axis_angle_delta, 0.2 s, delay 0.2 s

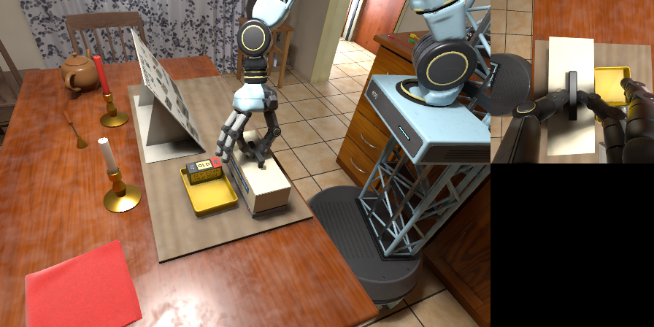R 575 142 140, -5 41 -91, 97 25 6, 8, tips 0 -16 174, 30 95 176, 0 16 177, -30 95 176. Camera 681 741 648, -10 -72 -68, -100 7 7

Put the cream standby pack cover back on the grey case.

position: 0.0 0.1 -0.4; rotation: -0.28 0.88 -0.39 0.1; gripper: 0.0; thumb: 0.0 1.7 -0.8; index: 0.0 0.0 0.0; middle: 0.0 -2.8 -1.5; ring: 0.0 0.0 0.0
